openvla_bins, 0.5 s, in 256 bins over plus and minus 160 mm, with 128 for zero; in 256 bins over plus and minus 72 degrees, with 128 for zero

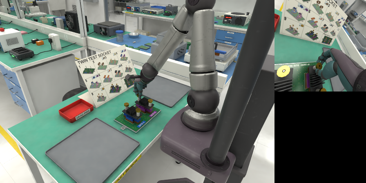R 9 18 1059, -1 84 54, -31 -52 80, 19, tips 14 30 124, 24 63 125, 6 64 125, -10 43 56, -22 42 51. Base. Camera 680, 1 -85 -53

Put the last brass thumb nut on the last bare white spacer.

128 128 128 128 128 128 75 126 112 131 130 139 130 128 137 130 128 128 128 128 128 128 128 128 128
